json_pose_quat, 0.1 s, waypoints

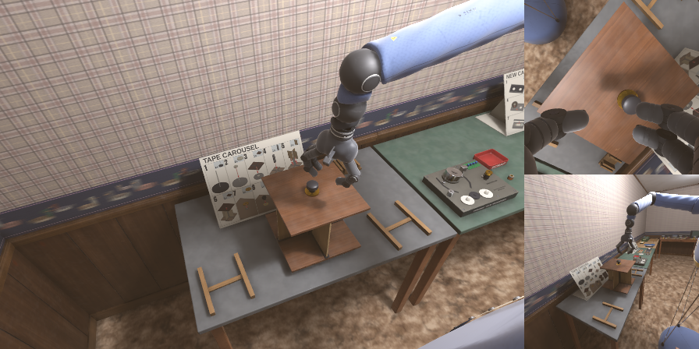R 670 104 361, 15 9 -98, 67 73 17, 53, tips 0 -38 162, 15 37 163, -15 37 163. Base. Camera 30 354 1017, 73 -6 -68, -16 -98 -8
{"arm": {"position": [0.670, 0.104, 0.361], "rotation": [0.054, 0.363, 0.928, 0.068], "gripper": 0.053, "thumb": [0.000, -0.038, 0.162], "index": [0.015, 0.037, 0.163], "middle": [-0.015, 0.037, 0.163]}, "base": [0.000, 0.000, 0.000]}

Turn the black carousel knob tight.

{"arm": {"position": [0.641, 0.088, 0.389], "rotation": [0.083, 0.323, 0.938, 0.099], "gripper": 0.052, "thumb": [0.000, -0.037, 0.161], "middle": [-0.015, 0.036, 0.163]}}
